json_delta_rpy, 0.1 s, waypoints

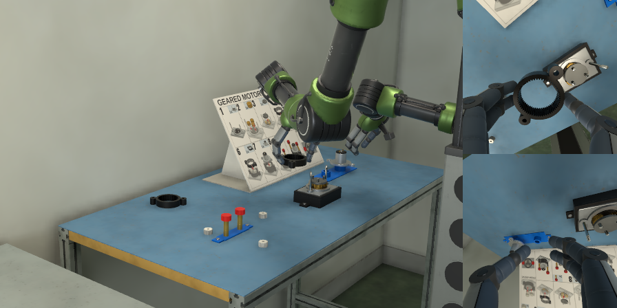R 364 -321 149, 47 -27 -84, 23 96 -18, 27, tips 0 -22 145, 12 21 147, -12 22 147. L 459 -127 136, 0 0 -100, -62 -78 0, 63, tips 0 40 145, 12 -40 147, -12 -40 147. Base. Camera -541 1368 646, 61 -74 -27, -77 -64 1

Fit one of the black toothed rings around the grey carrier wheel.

{"right": {"position": {"x": -19.4, "y": -37.6, "z": 2.6}, "rotation": {"roll": 2.2, "pitch": -11.1, "yaw": -9.5}, "thumb": {"thumb_x": 0.0, "thumb_y": -0.3, "thumb_z": 0.1}, "index": {"index_x": 0.0, "index_y": -0.7, "index_z": -0.4}, "middle": {"middle_x": 0.0, "middle_y": -0.5, "middle_z": -0.4}}, "left": {"position": {"x": -19.7, "y": -40.0, "z": -6.2}, "rotation": {"roll": 0.1, "pitch": 0.0, "yaw": -15.3}, "grip": 0.38, "thumb": {"thumb_x": 0.0, "thumb_y": -13.3, "thumb_z": -1.8}, "index": {"index_x": 0.0, "index_y": 10.9, "index_z": -1.0}, "middle": {"middle_x": 0.0, "middle_y": 10.9, "middle_z": -1.0}}, "base": {"forward": -0.1, "left": 0.2, "turn_left": 0.0}}
